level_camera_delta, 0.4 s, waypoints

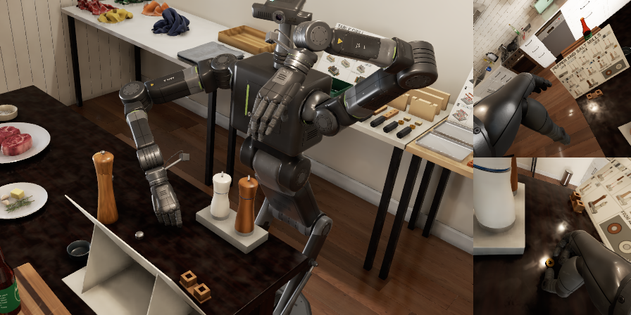R -118 1047 1306, 24 97 8, 32 0 -95, 15, tips 17 26 107, 17 69 108, 6 44 74, -10 40 66, -22 39 60. L 113 565 1083, 0 100 0, 68 0 73, 96, tips 15 12 123, 21 -106 124, 4 -106 125, -13 -107 122, -28 -104 102. Base. Camera 1056, 3 52 85, 100 -7 0

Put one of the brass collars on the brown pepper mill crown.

R504515497500500499501t500500500i500500500m500500501r500500501l500500500 L500500500500500500500 B500500500
